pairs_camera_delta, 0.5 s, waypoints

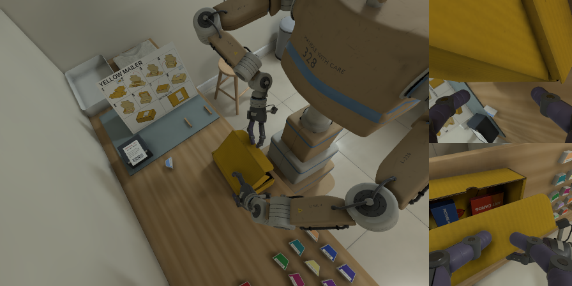R 161 0 853, 1 92 39, 36 36 -86, 20, tips 0 -18 146, 0 18 147. L 80 170 863, -31 -16 94, 3 98 18, 70, tips 0 43 146, 0 -43 147. Base. Camera 950, -11 -47 -88

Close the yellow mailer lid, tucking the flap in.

R: position x=+0 y=+1 z=+3 grip=+2 thumb thumb_x=+0 thumb_y=-2 thumb_z=+1 | L: position x=+8 y=-2 z=+12 rotation rx=+0.0 ry=-0.2 rz=+1.2 grip=+1 thumb thumb_x=+0 thumb_y=+0 thumb_z=+0 index index_x=+0 index_y=+0 index_z=+0 | base forward=+0 left=+0 turn_left=+0.0
